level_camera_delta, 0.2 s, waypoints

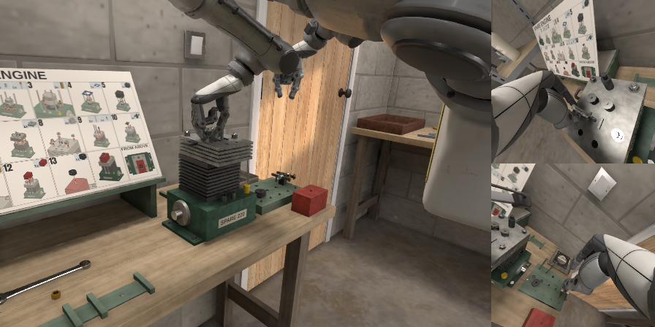R 118 70 930, 0 100 0, -72 0 69, 12, tips 15 30 134, 16 70 136, 7 47 81, -11 44 71. L -77 166 750, 0 100 0, 98 0 21, 0, tips 17 -39 133, 18 -63 133, 7 -48 71, -11 -45 63. Base. Camera 422, 2 29 96, 100 -6 0

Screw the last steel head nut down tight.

R500500501500500500499t500500500i500500500m500500500r500500499 L499501499500522501499t500492498i500504499m500500497r500500498 B500500500
